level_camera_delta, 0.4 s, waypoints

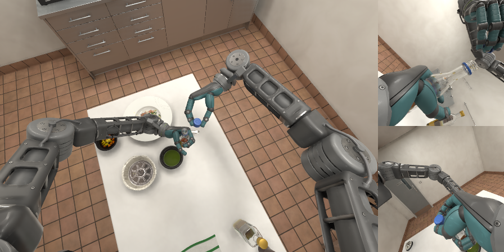R 29 502 207, -12 46 -88, -99 5 16, 16, tips 16 31 124, 22 65 125, 4 60 125, -12 58 122. L 10 667 159, 49 -7 -87, -87 -7 -49, 1, tips 14 -13 124, 20 -29 98, 6 -30 89, -9 -30 87. Base. Head 11 69. Camera 981, 0 93 36, 100 0 0

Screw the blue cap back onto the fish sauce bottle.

R500500500500500500485t505524491i498477490m500499500 L526478487500528501499t499497500i500504496m500501497r500501495 B500500500
